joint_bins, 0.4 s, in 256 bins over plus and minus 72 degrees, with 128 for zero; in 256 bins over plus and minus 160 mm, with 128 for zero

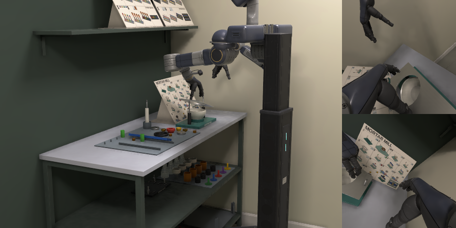R joints 83 60 -62 106 59 -85 8, 457 -397 275, 0 0 -100, 100 -1 0, 96, tips 15 -12 123, 21 106 124, 4 106 125, -13 107 122, -28 104 102. L joints -1 80 -94 60 106 -47 -38, 496 -167 175, 2 -4 -100, -3 100 -4, 96, tips 15 12 123, 24 -106 124, 6 -107 126, -10 -40 66, -22 -40 59. Torso joints 704. Base. Camera -1105 2174 644, 60 -78 -20, -79 -61 -1

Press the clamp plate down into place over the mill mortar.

128 128 128 128 128 128 128 255 128 128 128 128 128 128 128 128 128 128 128 128 128 128 128 128 127 128 128 128 128 128 255 128 127 128 128 128 128 128 128 128 128 128 128 128 128 128 128 128 128 128
